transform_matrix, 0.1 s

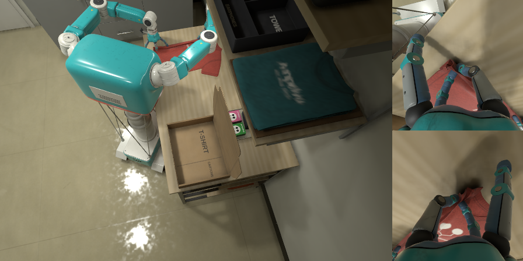R 625 -324 21, 0 -1 -100, -81 -59 1, 3, tips 0 -6 123, 84 0 118, 0 10 123, -85 0 118. L 403 -16 22, -8 -6 -99, 80 59 -10, 1, tips 0 6 124, 77 0 121, 0 -9 124, -77 0 121. Base. Camera -570 -633 1226, 37 13 -92, 33 -95 0
right matrix: 0.587 -0.809 -0.004 0.625 -0.809 -0.587 -0.008 -0.324 0.004 0.008 -1.000 0.021; gripper: 0.003; thumb: 0.000 -0.006 0.123; index: 0.084 0.000 0.118; middle: 0.000 0.010 0.123; ring: -0.085 0.000 0.118
left matrix: -0.592 0.802 -0.084 0.403 0.806 0.588 -0.062 -0.016 0.000 -0.105 -0.994 0.022; gripper: 0.001; thumb: 0.000 0.006 0.124; index: 0.077 0.000 0.121; middle: 0.000 -0.009 0.124; ring: -0.077 0.000 0.121
base: 0.000 0.000 0.000

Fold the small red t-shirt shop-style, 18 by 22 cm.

right matrix: 0.588 -0.809 -0.004 0.628 -0.809 -0.588 -0.008 -0.322 0.005 0.008 -1.000 0.022; gripper: 0.034; thumb: 0.000 -0.027 0.123; index: 0.095 0.000 0.110; middle: 0.000 0.030 0.123; ring: -0.093 0.000 0.111
left matrix: -0.592 0.802 -0.084 0.406 0.806 0.589 -0.059 -0.014 0.002 -0.103 -0.995 0.022; gripper: 0.037; thumb: 0.000 0.031 0.124; index: 0.091 0.000 0.113; middle: 0.000 -0.031 0.123; ring: -0.092 0.000 0.112
